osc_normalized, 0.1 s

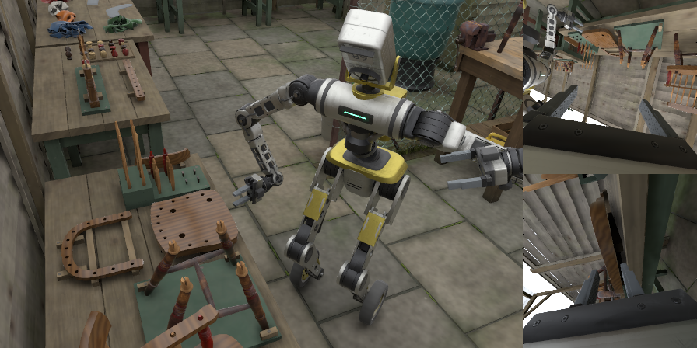R 247 -373 35, 98 -21 0, 0 -1 -100, 39. L 254 328 474, 38 -86 -34, 91 41 0, 110. Base. Camera 1269 429 1089, -67 -45 -58, -57 82 3

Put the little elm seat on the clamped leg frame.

[0.059, -0.011, 0.000, 0.002, 0.007, 0.000, 0.29, 0.000, 0.000, 0.000, 0.000, 0.000, 0.000, -1.00, 0.000, 0.000, 0.000]
